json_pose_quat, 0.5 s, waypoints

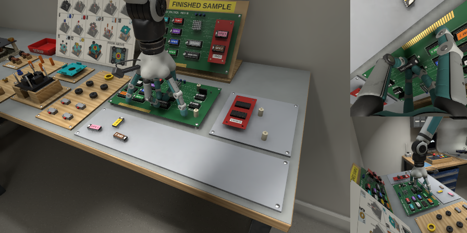R 576 188 27, 0 0 -100, 93 37 0, 16, tips 0 -18 146, 89 -29 145, 9 13 146, -9 12 146, -89 -29 145. Camera 269 -257 406, 48 60 -64, 74 -67 -7
{"arm": {"position": [0.576, 0.188, 0.027], "rotation": [0.000, 0.561, 0.828, -0.001], "gripper": 0.016, "thumb": [0.000, -0.018, 0.146], "index": [0.089, -0.029, 0.145], "middle": [0.009, 0.013, 0.146], "ring": [-0.009, 0.012, 0.146], "little": [-0.089, -0.029, 0.145]}}

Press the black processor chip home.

{"arm": {"position": [0.576, 0.188, 0.034], "gripper": 0.022, "thumb": [0.000, -0.019, 0.147], "index": [0.102, -0.033, 0.138], "middle": [0.011, 0.015, 0.146], "ring": [-0.011, 0.015, 0.146], "little": [-0.103, -0.033, 0.137]}}
